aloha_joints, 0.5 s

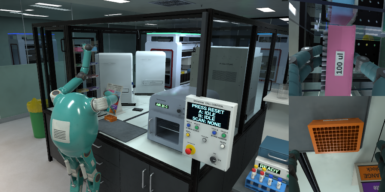R joints 90 14 -69 48 72 -84 -18, 589 18 110, 17 -5 -98, 33 95 1, 126, tips 0 -77 144, 12 77 145, -12 78 145. L joints 123 12 18 55 -65 -93 15, 532 298 820, 62 77 -10, -3 -11 -99, 46, tips 0 32 145, 12 -31 147, -12 -32 146. Torso joints 486. Base. Camera -1442 -1201 938, 90 35 -26, 37 -93 1
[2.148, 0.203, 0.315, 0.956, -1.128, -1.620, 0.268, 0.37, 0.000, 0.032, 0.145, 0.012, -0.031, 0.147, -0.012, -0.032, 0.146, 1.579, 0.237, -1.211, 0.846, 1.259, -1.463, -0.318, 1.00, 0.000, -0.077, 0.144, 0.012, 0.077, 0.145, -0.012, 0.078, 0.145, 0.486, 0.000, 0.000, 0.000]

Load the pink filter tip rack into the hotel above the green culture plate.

[2.142, 0.193, 0.310, 0.971, -1.132, -1.629, 0.265, 0.51, 0.000, 0.043, 0.145, 0.012, -0.042, 0.147, -0.012, -0.043, 0.146, 1.512, 0.162, -1.230, 0.711, 1.215, -1.367, -0.379, 1.00, 0.000, -0.076, 0.145, 0.012, 0.075, 0.147, -0.012, 0.074, 0.146, 0.486, 0.000, 0.000, 0.000]
